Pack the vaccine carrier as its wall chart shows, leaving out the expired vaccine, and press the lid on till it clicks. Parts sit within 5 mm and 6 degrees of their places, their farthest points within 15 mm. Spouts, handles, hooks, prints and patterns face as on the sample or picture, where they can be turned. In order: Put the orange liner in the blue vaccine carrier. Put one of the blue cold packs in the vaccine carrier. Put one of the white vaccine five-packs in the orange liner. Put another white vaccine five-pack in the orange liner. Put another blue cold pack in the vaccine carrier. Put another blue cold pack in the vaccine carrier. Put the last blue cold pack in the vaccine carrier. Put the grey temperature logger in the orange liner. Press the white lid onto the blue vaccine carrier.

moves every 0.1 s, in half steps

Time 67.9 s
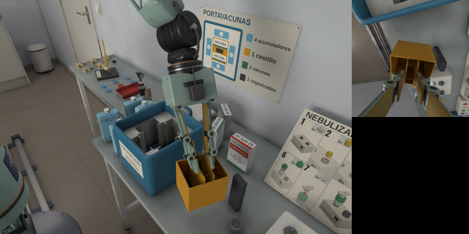C536 R513615358517587454594500535029e421452392

R478400533498490500500
R471408548500486500500
R462422564500484500500
R455438573500484502500
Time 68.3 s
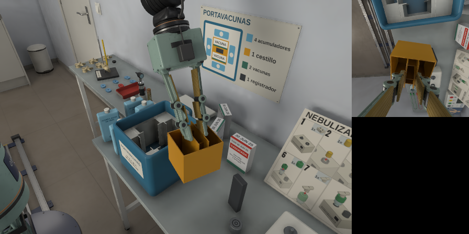C536 R507595368523587455590499544029e404439395

R449456582500486502500
R444470590500486502500
R443484594500486502500
R443494595502486502500
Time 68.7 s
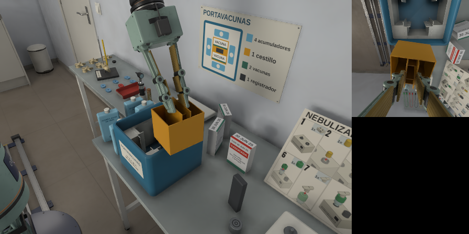C536 R495588387529586457584499554029e390432403

R443506595503484505500
R443514592503484505500
R449522582504488503500
R457526570502492502500
